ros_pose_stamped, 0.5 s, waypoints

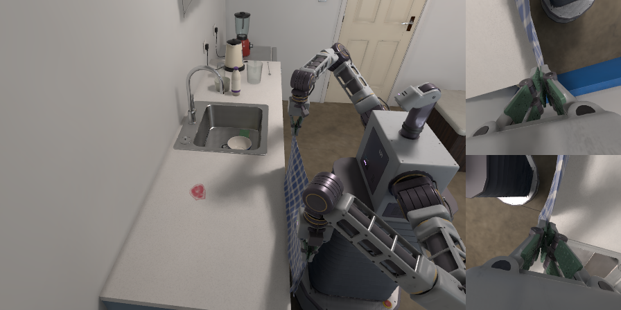R 415 -139 1146, -1 0 -100, 100 0 -1, 3. L 414 456 1145, -1 1 -100, -100 1 1, 3. Camera 566 908 1844, 9 -77 -64, -99 -11 0
right_pose: {position: {x: 0.4146, y: -0.1387, z: 1.1458}, orientation: {x: -0.708, y: -0.707, z: 0.005, w: 0.004}}
right_gripper: {position: 0.0028}
left_pose: {position: {x: 0.4137, y: 0.4559, z: 1.1446}, orientation: {x: -0.703, y: 0.711, z: 0.006, w: 0.001}}
left_gripper: {position: 0.0027}

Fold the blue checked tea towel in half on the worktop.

right_pose: {position: {x: 0.4008, y: -0.1388, z: 1.1510}, orientation: {x: -0.707, y: -0.707, z: 0.005, w: 0.004}}
right_gripper: {position: 0.0055}
left_pose: {position: {x: 0.4013, y: 0.4556, z: 1.1486}, orientation: {x: -0.703, y: 0.711, z: 0.007, w: 0.000}}
left_gripper: {position: 0.0046}
